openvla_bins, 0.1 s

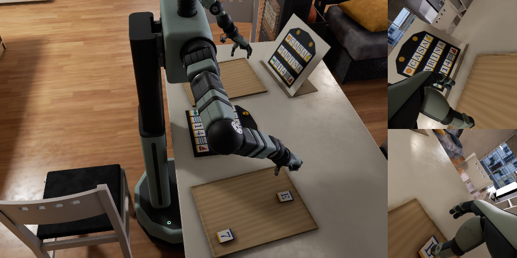R 340 150 1289, -1 69 73, 92 -28 27, 66, tips 13 0 104, 20 79 105, 5 79 105, -8 34 55. L 239 -379 1790, -1 69 72, -99 -10 9, 67, tips 12 1 105, 20 -79 106, 5 -79 106, -8 -34 55. Base. Camera 1170, 0 -69 -73

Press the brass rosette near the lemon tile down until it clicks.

128 128 128 128 128 128 210 128 128 128 128 128 128 128 128 128 128 128 128 128 128 128 128 128 128 214 128 128 128 128 128 128 128 128 128 128 128 128 128 128 128
